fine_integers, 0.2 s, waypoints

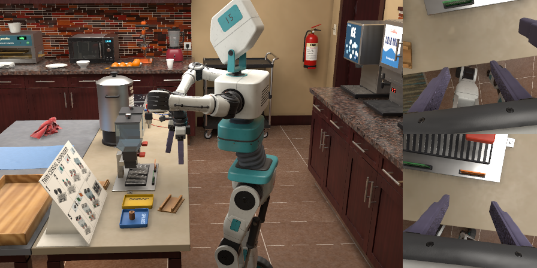R 400 56 929, 19 7 -98, 35 -94 0, 80. L 289 169 928, 0 -1 -100, 35 -94 1, 80. Base. Camera -427 1995 1713, 30 -90 -32, -95 -32 0
40047,5628,92871,-30368,-5537,-3074,7996,28897,16928,92800,30816,5619,-53,7999,0,0,0

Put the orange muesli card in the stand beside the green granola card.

37837,4786,93922,-30374,-5552,-3004,7996,28894,16921,92779,30818,5621,-44,7999,0,-2,-3
